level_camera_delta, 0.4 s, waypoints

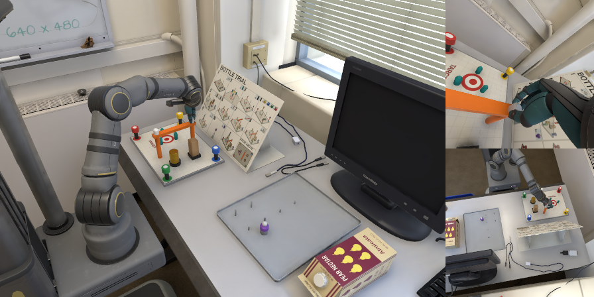R -131 665 1093, 0 100 0, -4 0 100, 10, tips 13 28 104, 20 50 105, 3 50 104. Base. Camera 1541, -1 60 80, 100 1 0

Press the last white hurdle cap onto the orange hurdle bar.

R501497501500500500490t499500500i500500500m500499500 B500500500
